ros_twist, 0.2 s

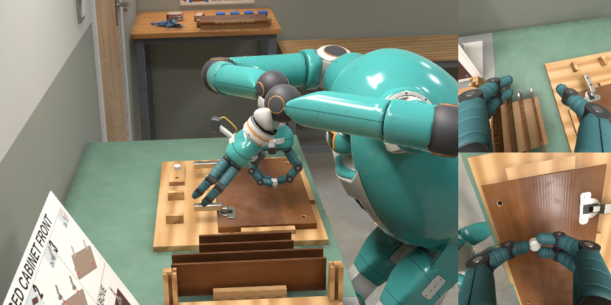R 346 106 884, -1 1 -100, 97 -25 -1, 9, tips 0 -15 129, 12 11 131, -12 11 131. L 533 306 983, 58 -26 -77, -41 -91 0, 70, tips 0 44 146, 12 -43 146, -12 -43 147. Base. Camera 756 1678 1585, -18 -92 -36, -98 20 -3

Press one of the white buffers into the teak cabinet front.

right_twist: {linear: {x: -0.136, y: 0.167, z: -0.044}, angular: {x: -0.01, y: -0.01, z: 0.20}}
right_gripper: {position: 0.000}
right_thumb: {thumb_x: 0.000, thumb_y: 0.000, thumb_z: 0.000}
right_index: {index_x: 0.000, index_y: 0.000, index_z: 0.000}
right_middle: {middle_x: 0.000, middle_y: 0.000, middle_z: 0.000}
left_twist: {linear: {x: 0.000, y: 0.000, z: 0.000}, angular: {x: 0.00, y: 0.00, z: 0.00}}
left_gripper: {position: 0.070}
left_thumb: {thumb_x: 0.000, thumb_y: 0.000, thumb_z: 0.000}
left_index: {index_x: 0.000, index_y: 0.000, index_z: 0.000}
left_middle: {middle_x: 0.000, middle_y: 0.000, middle_z: 0.000}
cmd_vel: {linear: {x: 0.000, y: 0.000}, angular: {z: 0.00}}
